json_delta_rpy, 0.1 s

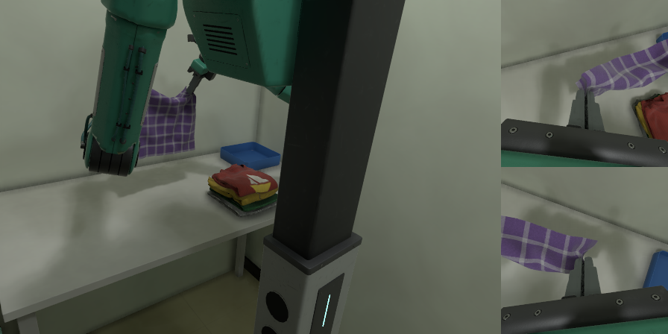R 566 -134 365, 49 19 -85, 46 -88 8, 2. L 547 77 401, 50 -19 -84, -46 -88 -7, 2. Base. Camera -474 533 603, 67 -63 -38, -66 -75 9

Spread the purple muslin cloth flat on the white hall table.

{"right": {"position": {"x": 0.3, "y": -0.8, "z": -0.2}, "grip": 0.00}, "left": {"position": {"x": 0.4, "y": -0.8, "z": -0.2}, "grip": 0.00}, "base": {"forward": 0.1, "left": -0.1, "turn_left": -0.1}}
